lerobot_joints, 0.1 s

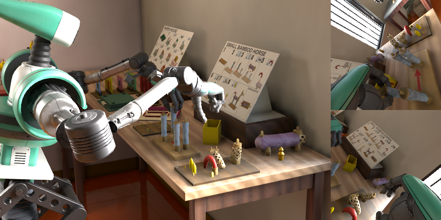R joints 61 87 -34 121 -91 46 -172, 533 -268 212, 30 16 -94, 83 44 34, 40, tips 15 19 124, 23 74 125, 6 75 125, -10 40 66, -21 39 59. L joints 73 47 -51 112 66 -68 -9, 566 97 129, 29 6 -96, -51 86 -10, 14, tips 15 -33 124, 24 -62 125, 6 -62 125, -10 -43 56, -22 -42 51. Torso joints 166. Base. Camera -107 -1527 635, 35 89 -28, 93 -38 -3
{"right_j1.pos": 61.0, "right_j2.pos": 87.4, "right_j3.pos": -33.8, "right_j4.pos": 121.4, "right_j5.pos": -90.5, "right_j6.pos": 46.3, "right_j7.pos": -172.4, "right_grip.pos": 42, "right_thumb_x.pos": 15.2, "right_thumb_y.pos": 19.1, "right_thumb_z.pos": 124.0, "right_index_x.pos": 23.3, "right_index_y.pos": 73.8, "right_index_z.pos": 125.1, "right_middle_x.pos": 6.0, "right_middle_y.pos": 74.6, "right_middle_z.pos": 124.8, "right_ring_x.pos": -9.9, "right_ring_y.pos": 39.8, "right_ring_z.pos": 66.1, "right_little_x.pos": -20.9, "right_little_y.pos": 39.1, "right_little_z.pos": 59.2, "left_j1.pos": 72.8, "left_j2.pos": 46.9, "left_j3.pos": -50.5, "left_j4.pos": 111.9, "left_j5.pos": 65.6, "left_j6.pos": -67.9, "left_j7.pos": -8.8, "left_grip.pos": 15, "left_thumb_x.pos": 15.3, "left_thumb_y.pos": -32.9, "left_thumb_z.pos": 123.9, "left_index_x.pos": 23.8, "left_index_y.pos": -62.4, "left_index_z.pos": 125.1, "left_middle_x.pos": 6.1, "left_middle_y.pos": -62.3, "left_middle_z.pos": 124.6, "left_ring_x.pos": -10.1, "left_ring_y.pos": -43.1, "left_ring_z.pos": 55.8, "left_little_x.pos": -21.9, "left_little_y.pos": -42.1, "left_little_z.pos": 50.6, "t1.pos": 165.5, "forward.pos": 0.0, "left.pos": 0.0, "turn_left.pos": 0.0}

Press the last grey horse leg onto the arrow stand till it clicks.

{"right_j1.pos": 61.0, "right_j2.pos": 87.4, "right_j3.pos": -33.8, "right_j4.pos": 121.4, "right_j5.pos": -90.5, "right_j6.pos": 46.2, "right_j7.pos": -172.4, "right_grip.pos": 42, "right_thumb_x.pos": 15.3, "right_thumb_y.pos": 18.9, "right_thumb_z.pos": 124.0, "right_index_x.pos": 23.3, "right_index_y.pos": 73.9, "right_index_z.pos": 125.1, "right_middle_x.pos": 6.0, "right_middle_y.pos": 74.7, "right_middle_z.pos": 124.9, "right_ring_x.pos": -10.4, "right_ring_y.pos": 40.2, "right_ring_z.pos": 65.6, "right_little_x.pos": -21.4, "right_little_y.pos": 39.0, "right_little_z.pos": 58.9, "left_j1.pos": 72.5, "left_j2.pos": 47.1, "left_j3.pos": -50.5, "left_j4.pos": 112.0, "left_j5.pos": 65.6, "left_j6.pos": -67.5, "left_j7.pos": -9.0, "left_grip.pos": 0, "left_thumb_x.pos": 16.1, "left_thumb_y.pos": -42.3, "left_thumb_z.pos": 121.3, "left_index_x.pos": 23.4, "left_index_y.pos": -57.8, "left_index_z.pos": 123.4, "left_middle_x.pos": 6.0, "left_middle_y.pos": -57.9, "left_middle_z.pos": 123.1, "left_ring_x.pos": -10.2, "left_ring_y.pos": -43.4, "left_ring_z.pos": 55.7, "left_little_x.pos": -21.2, "left_little_y.pos": -41.2, "left_little_z.pos": 51.3, "t1.pos": 165.6, "forward.pos": 0.2, "left.pos": 0.2, "turn_left.pos": 0.0}
